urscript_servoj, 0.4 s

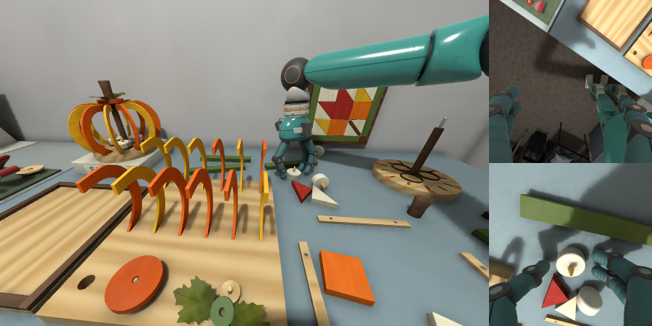R joints 62 59 -55 80 81 -92 121, 481 -327 1, -17 0 -99, 1 -100 0, 54, tips 0 -36 145, 12 35 146, -12 35 146. L joints 107 110 -70 124 -61 101 -49, 299 371 316, 0 0 -100, 0 -100 0, 126, tips 0 75 145, 12 -74 147, -12 -74 147. Torso joints 476. Base. Head -25 29. Camera 190 -39 235, 79 -37 -48, -43 -90 0
servoj([1.0771, 1.0247, -0.9584, 1.4024, 1.4127, -1.5976, 2.1184]) # right
rq_move(146) # right
set_thumb([0.000, -0.036, 0.145]) # right
set_index([0.012, 0.035, 0.146]) # right
set_middle([-0.012, 0.035, 0.146]) # right
servoj([1.8636, 1.9213, -1.2303, 2.1610, -1.0655, 1.7658, -0.8560]) # left
rq_move(0) # left
set_thumb([0.000, 0.075, 0.145]) # left
set_index([0.012, -0.074, 0.147]) # left
set_middle([-0.012, -0.074, 0.147]) # left
set_torso([0.476])
set_base([0.000, 0.000, 0.0000])
set_head([-0.4408, 0.4989])

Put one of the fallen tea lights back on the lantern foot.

servoj([1.0755, 1.0230, -0.9592, 1.4006, 1.4113, -1.5955, 2.1177]) # right
rq_move(176) # right
set_thumb([0.000, -0.027, 0.145]) # right
set_index([0.012, 0.028, 0.146]) # right
set_middle([-0.012, 0.029, 0.146]) # right
